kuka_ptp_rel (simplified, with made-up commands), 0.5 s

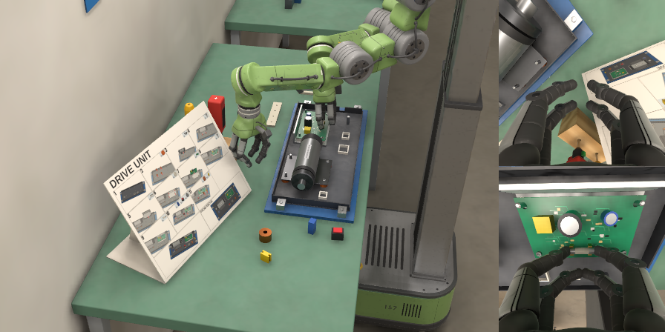R joints -55 -9 52 58 138 133 -83, 286 152 54, -14 0 -99, 1 -100 0, 32, tips 19 -23 146, 18 25 146, -18 6 141, -18 -6 141. L joints 35 0 69 31 136 125 -32, 471 475 121, 0 0 -100, 68 73 0, 14, tips 19 15 147, 18 -15 147, -18 -15 146, -18 15 147. Torso joints 809. Base. Camera 145 1951 1246, 17 -78 -61, -98 -21 -2

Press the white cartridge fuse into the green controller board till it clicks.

R: PTP_REL {A1 -0.01, A2 -0.06, A3 0.04, A4 0.07, A5 -0.04, A6 0.05, A7 -0.03}
R: GRIP(40.2)
R: SET_thumb({thumb_x 0.0, thumb_y -28.6, thumb_z 9.4})
R: SET_index({index_x 0.0, index_y 37.4, index_z 14.2})
R: SET_middle({middle_x 0.0, middle_y 17.6, middle_z 6.4})
R: SET_ring({ring_x 0.0, ring_y -17.7, ring_z 6.3})
L: PTP_REL {A1 -0.01, A2 -0.11, A3 0.06, A4 0.07, A5 0.00, A6 0.00, A7 0.01}
